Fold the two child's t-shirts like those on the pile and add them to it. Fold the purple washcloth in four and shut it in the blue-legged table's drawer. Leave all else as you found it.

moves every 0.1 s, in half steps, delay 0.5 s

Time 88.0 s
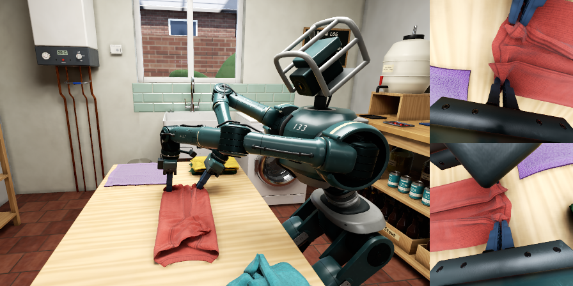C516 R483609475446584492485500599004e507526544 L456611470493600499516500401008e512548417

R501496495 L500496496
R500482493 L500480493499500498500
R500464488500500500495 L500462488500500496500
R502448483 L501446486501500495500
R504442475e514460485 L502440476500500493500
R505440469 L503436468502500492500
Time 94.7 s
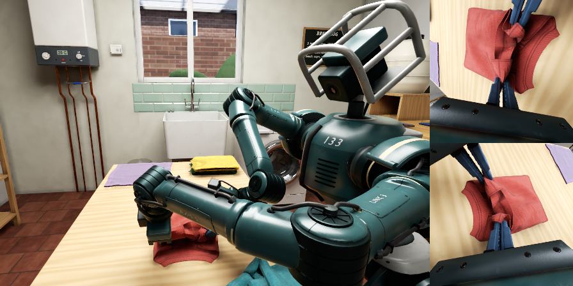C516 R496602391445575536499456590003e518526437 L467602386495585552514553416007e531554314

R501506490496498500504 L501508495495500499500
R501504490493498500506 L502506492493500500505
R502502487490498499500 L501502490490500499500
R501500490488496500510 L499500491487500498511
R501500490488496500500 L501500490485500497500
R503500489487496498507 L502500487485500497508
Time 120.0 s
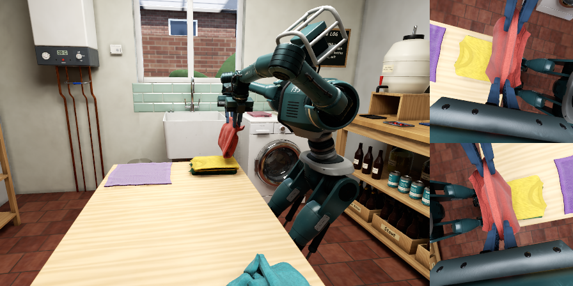C516 R518559551505594468401499484011e535514642 L523559524495595531599500516009e549495436

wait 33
R511500496 L511500496
R525500490 L523500491
R532500488 L530502487
R534502487 L533502485
R534504487499500498500 L534504487499500498500
R532504488 L532506488
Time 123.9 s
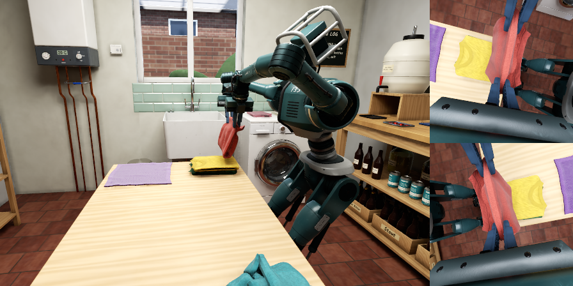C516 R518559551505594468401499484011e535514642 L523559524495595531599500516009e549495436

R528506488 L528508488
R524510489 L522510490
R516514491502500499500 L513514490501502497500
R506520494 L506520494e500506496
R502528496501500497500 L502528496501500497500e497506499
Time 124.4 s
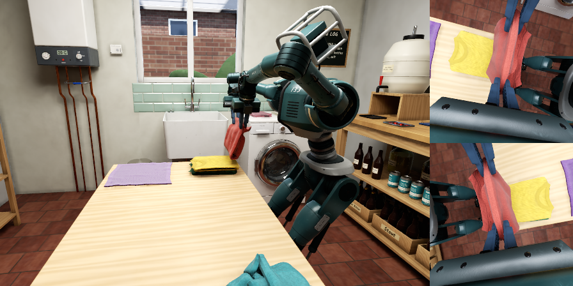C516 R527560548505594467401500485011e535513641 L531560520495595531599500515009e552495432

R501532497500498496500 L499532498500498496500
R492526498501498490500 L489526497501498490500
R478518499502498487500 L477518497502500487500
R467514498503500485500 L466512497503500485500
R461512500502500483500e489506488 L460512498503500485500
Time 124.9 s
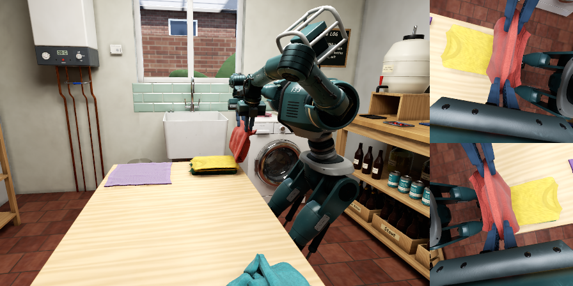C516 R531564546505595468401500485011e533514639 L535564518497595531599499514009e553496430

R458512499503500482500 L460512498502498483500
R460514498503500482500 L461512497502498480500
R462516499502500480500 L460514498502500480500
R461516500502498480500 L460514498502500480500
R461516500503500482500 L461516500502500480500e479524519
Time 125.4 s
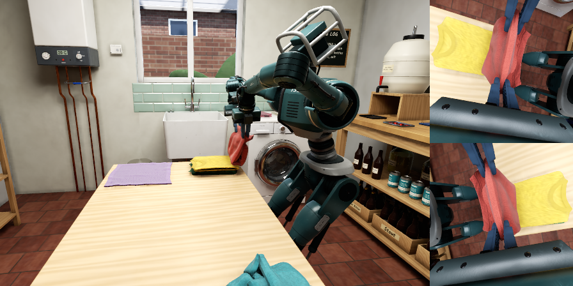C516 R527570545514594469402510485011e530518637 L531570518505595532598490514009e550502430

R462516499503500482500 L462516499503498482500
R462520499502500480500 L462520499503498482500
R462524499504500479500 L462522499502500480500
R463526500503500482500 L464526498501500481500
R465528499503500482500 L465528499502500483500
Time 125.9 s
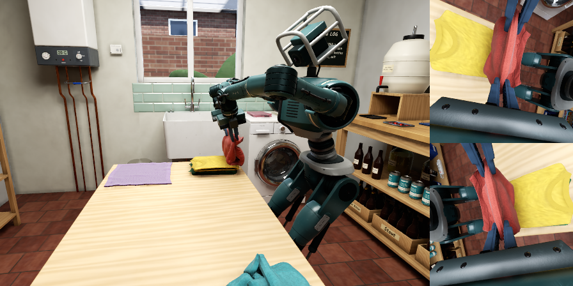C516 R515574545532590472405529485011e525522630 L519574517523591535594470514008e543511435

R468530500503500482500 L468528500503500485500
R469530499504500484500 L469530499503500485500
R472530500503500485500 L472528500502500483500
R477526500501500486500 L476526498503500485500e482524541
R479526500502500487500 L478526499501500486500e485526539
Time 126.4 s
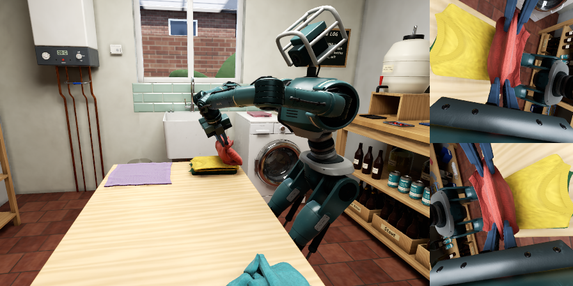C516 R505579544547584474412546487010e519527621 L509580516539584537588454513008e536521442

R479524500504500486500 L481524499500500488500e489526537
R482522501504500486500 L484524500500500488500
R487522501503500489500 L484522500501498490500
R488520500502500492500 L487520501501500490500
R488518500502500492500 L490516499501500490500
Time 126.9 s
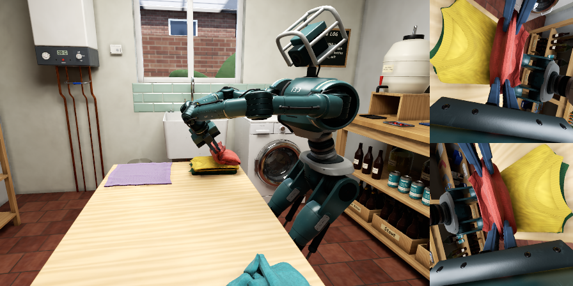C516 R498587544559577475420558488010e516534611 L502587516551577539580441511008e532529452

R491516501502500492500 L491514501502500492500
R494514501500500493500 L493514500501500495500
L496508500500500496500
hold
hold
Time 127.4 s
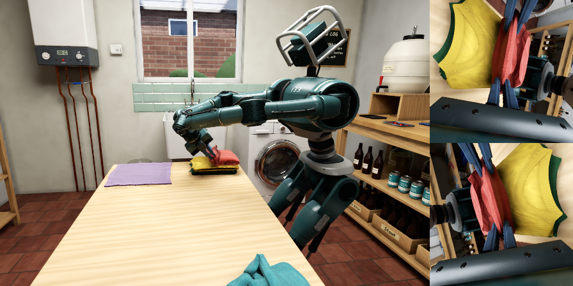C516 R493593544567571477426566489010e514539602 L497593516558571540574433511008e530536461

hold
hold
hold
hold
hold
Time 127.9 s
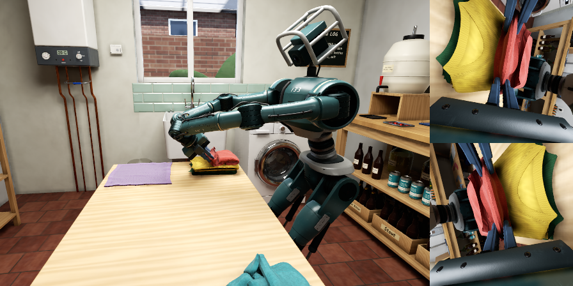C516 R492595544570568477429569490010e514541599 L496595516561568541571430510008e529539465

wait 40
R498502501
R496504500 L497502499
R495504499 L495504499
R493504500 L495504499
R493504500 L495502499
R493506500 L493502500
R491506501 L493502500
R491504501 L493502500
R490504499 L492502498
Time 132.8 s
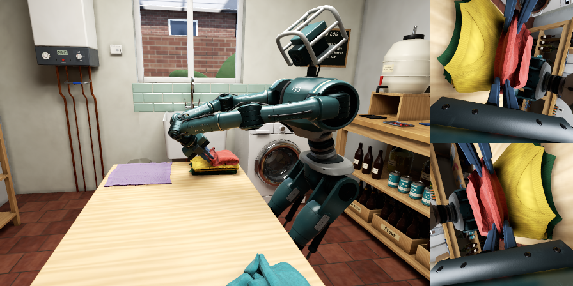C516 R492595543570568477429570490010e514541598 L496595516561568541571430511008e529539466

R488504500501500502504 L492502498500502500508
R488504500500500504500 L490502499500502504500
R491502501501500509510 L492500498498500508510
R491500501500500512500 L492498498499500510504
R490498499497500511500 L492498498499500510500
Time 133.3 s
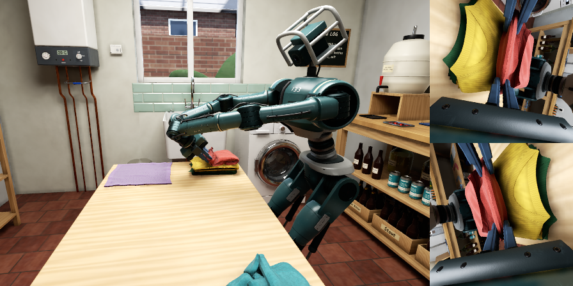C516 R490596543570568477429570489011e514542594 L494596516561568541571430511008e529540470

R490498499497500511500 L491498501499500510505
R490500499499498510507 L490498499499500510515
R490500499499500510500 L490500499499500510500
R489500497499500510506 L490500499499500510511
R487498498498500513500 L487500498498500513500
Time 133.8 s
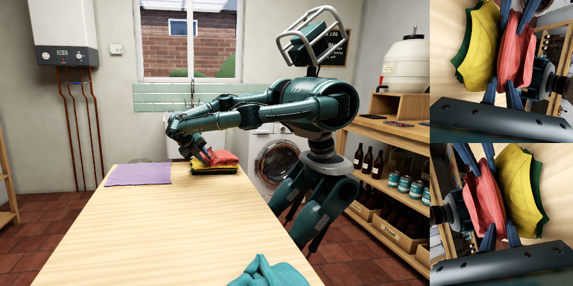C516 R488596543566571477425566489021e514540595 L492596515557572540575435510014e529539469

R485500497497500515500 L485498497497498515500
R477502497498500520500 L477502497497500518500
R472504495497500523500 L472504495497500523500e500478488
R466506497496500525500 L465506495496500525500
R463506496496500525500 L462506494496500525500
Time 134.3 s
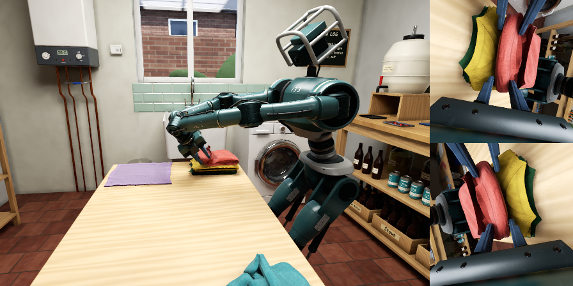C516 R485596543559577476420558488035e514538598 L489596515550577539581442511035e529536466

R460506495496500525500 L463508496496500525500
R462506494496498525500 L462506494498500524500
R462506494497498523500 L462504494497500523500
R462506494498500520500 L460504495498500520500
R462506494497500518500 L462504494498500517500
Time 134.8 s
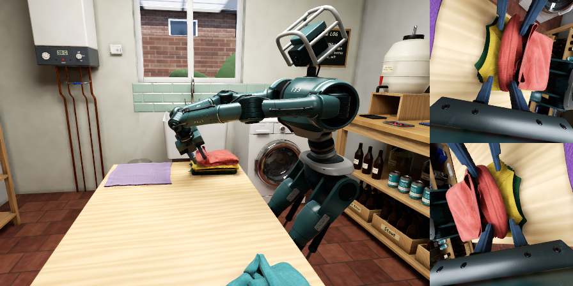C516 R478597542543586473410541487035e514536601 L482597514534587536590459513035e529532463

R462504494498500517500 L463506496498500517500
R465504495498500517500 L466504497497500518500
R470502496497500515500 L472502495497500515500
R478500499498500513500 L478500494498500513500
R485498497498500513500e501492509 L482498497500500512500
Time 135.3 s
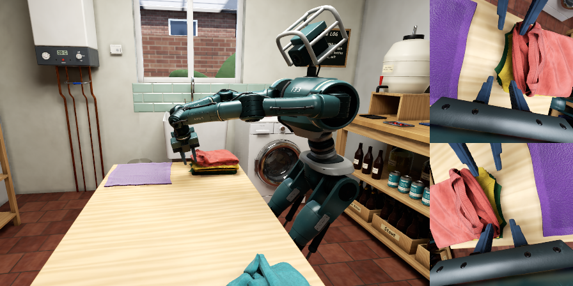C516 R467598540524592471403521485035e514535600 L471598512515593534597479514035e529531463

R489494497499500510500e500488507 L487494498499500510500e499486494
R490488499 L493488500
R493482500499500503500 L493482500499500503500
R495478499499500503500 L494478501499500503500
R496474500 L496476500
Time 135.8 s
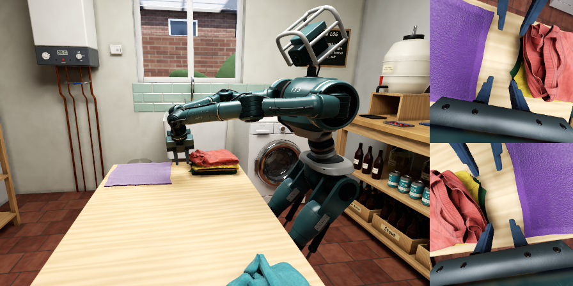C516 R460599539512594469401507485035e514534600 L464599511502595532599493514035e529531463

R497474499499500503500 L497474499499500503500
R497476499 L496474498
R497476499499500503500 L497476499499500503500
R497478499 L500478500
R500480500 L500482500501500502500
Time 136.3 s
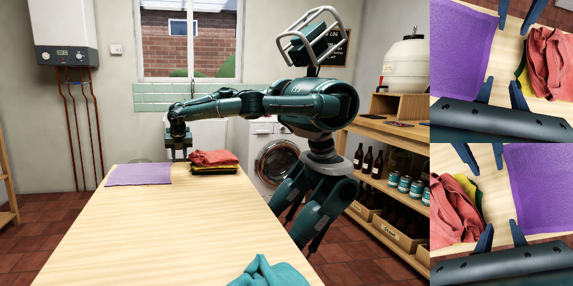C516 R457594539507595468401503485035e514531601 L462594511498595531599498514035e529527463

R500488500 L500488500
hold
L500500500
hold
R502500499500500500497 L502500499500500500497
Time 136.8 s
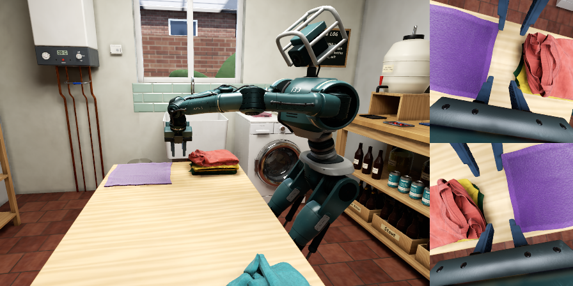C516 R457588539505595468401500485035e514528602 L461588511496595530599500514035e530524461

R509492499500500500497 L507494500
R517484502 L517486502500500500496
R525478504500500500496 L527478503e508472474
R532478503500500500489 L532476503500500500493e510466473
R539480503 L539480503
R545484506500500500496 L546486503500500500496
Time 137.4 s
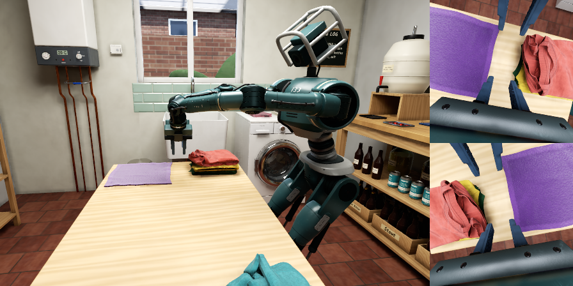C516 R457587538505595468401501485032e514528603 L461587511496595531599500514032e530523460

R555490507 L555492507
R565498509500500500496 L565498509500500500496
R577502509 L578502511e522472462
R582504510499500498497e525486550 L582504510501500497497e522470466
R580506511 L580506511
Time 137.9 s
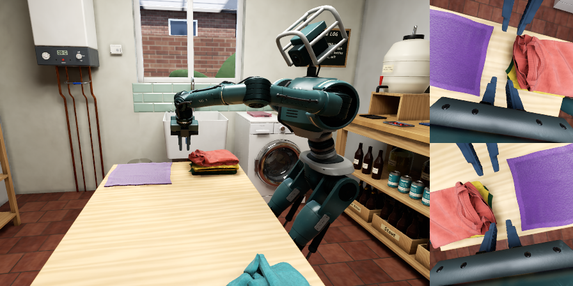C516 R465582539505595468401500485017e516523612 L470582512495595531599500514017e533516452

R572508509 L573510511
R559512505 L558512508500500500500
R542514505 L542514505
R528524505 L525524504
R518536503499500498503 L515536503500500500503e496506505
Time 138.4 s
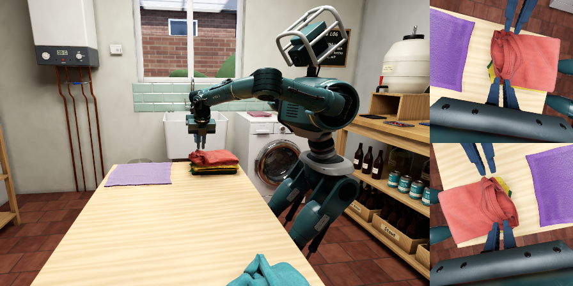C516 R485581542504595468401500486009e522520625 L489582514495595531599500515009e539509442

R513544502499500498503 L513544502499500498503e494512506
R508546502500500500496 L508544502500500500496e493516504
R504542500 L504542500e491518505
R503536501 L502536499e493516504
R500526500 L500526500e495514503
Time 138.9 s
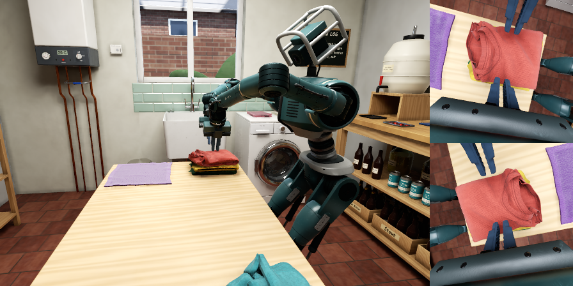C516 R497586544505595468401500485011e525522630 L501586516495595531599500515010e541508440

R500520500 L500520500e497510502
R500520500 L500518500e496508505
R501528502 L500524500e494514506
R501536502 L500528500e494514506
R501544502 L501534497e494516506
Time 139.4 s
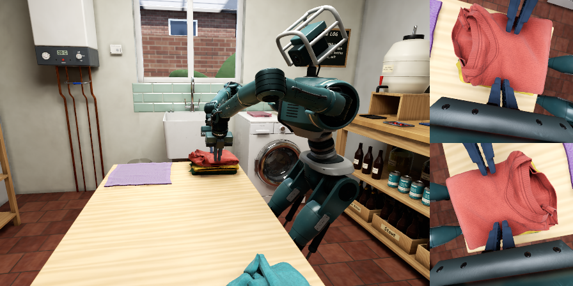C516 R498597544505595468401500486006e524527629 L502597516495595531599500515006e539513441

R501550502 L499540498e492522507
R501556502 L499546498e492522507
Le492520509
hold
hold
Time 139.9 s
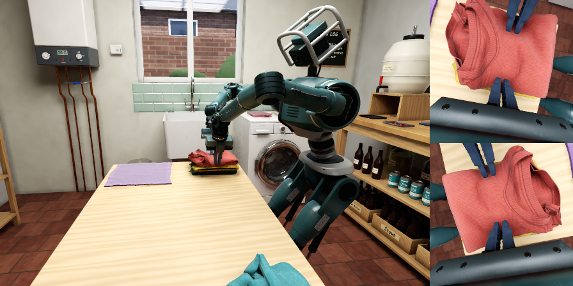C516 R498598544503594467401498486006e524527629 L502599517494595531599502515006e538514441

hold
L500546500
hold
hold
hold
R500556504
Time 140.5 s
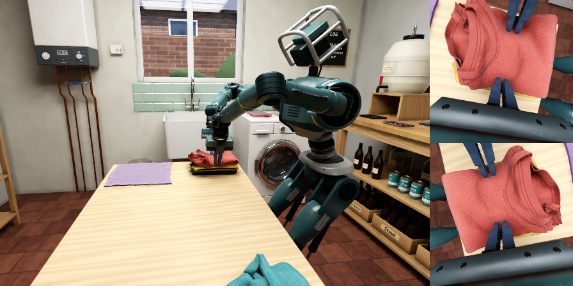C516 R498598544503594466401498486006e524528629 L502600516494595531599502515006e538515441

hold
hold
hold
hold
hold
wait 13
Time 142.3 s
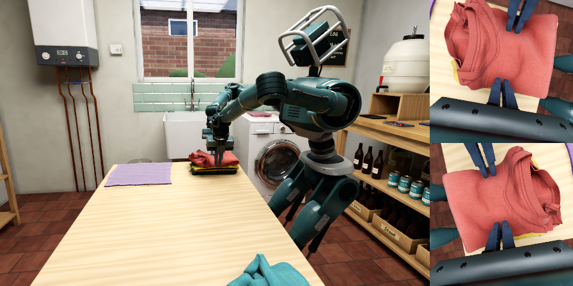C516 R499598543503594466401498485006e524528629 L503600516494595531599501515006e538514441

hold
hold
hold
hold
hold
